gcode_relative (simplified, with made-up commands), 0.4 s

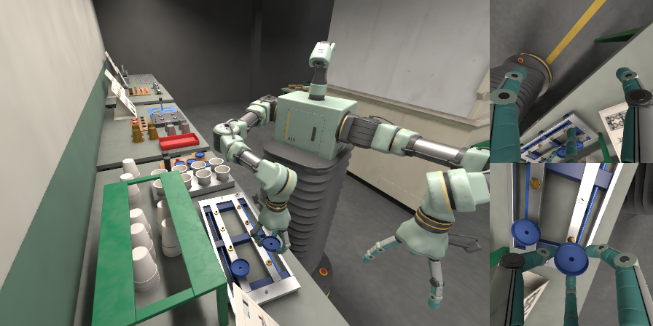R 476 134 140, 0 0 -100, -74 68 0, 53, tips 0 -35 146, 30 15 146, -30 16 146. L 386 457 219, 0 0 -100, 62 78 0, 142, tips 0 82 147, 71 -41 147, -71 -41 147. Base. Camera 914 386 708, -66 -56 -49, -66 75 2

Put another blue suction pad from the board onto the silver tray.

T1 G91 G1 X0.7 Y1.1 Z-21.4 A0.0 B0.0 C0.0 S37.5
